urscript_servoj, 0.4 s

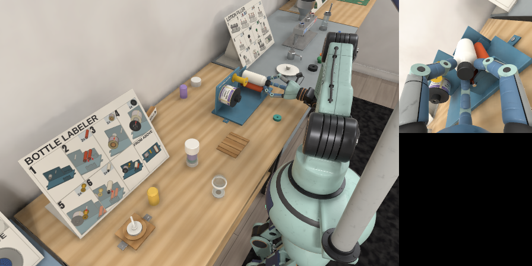R joints 97 72 89 104 90 19, 150 -592 78, 94 -34 0, -1 0 -100, 34, tips 0 -25 146, 21 13 146, -22 13 147. Torso joints 316. Base. Camera 199 614 844, 17 -71 -69, -97 -24 1
servoj([1.6869, 1.2649, 1.5618, 1.8076, 1.5675, 0.3275])
rq_move(193)
set_thumb([0.000, -0.025, 0.146])
set_index([0.021, 0.013, 0.146])
set_middle([-0.022, 0.013, 0.147])
set_torso([0.316])
set_base([0.000, 0.000, 0.0000])

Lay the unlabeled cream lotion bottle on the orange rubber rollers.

servoj([1.7085, 1.2567, 1.5755, 1.7852, 1.5696, 0.3249])
rq_move(179)
set_thumb([0.000, -0.028, 0.146])
set_index([0.025, 0.015, 0.146])
set_middle([-0.026, 0.015, 0.147])
set_base([0.000, 0.000, 0.0002])
